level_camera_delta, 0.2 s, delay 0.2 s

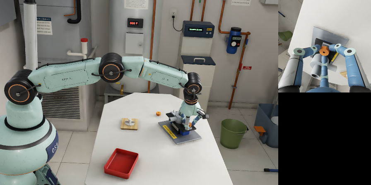R 280 712 1090, 11 97 23, -98 15 -14, 29, tips 0 -22 147, 20 11 146, -20 11 147. Base. Camera 807, 2 45 89, 100 -5 0

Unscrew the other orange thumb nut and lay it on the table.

R500501500499493498481t500503499i495497500m503499500 B500500500
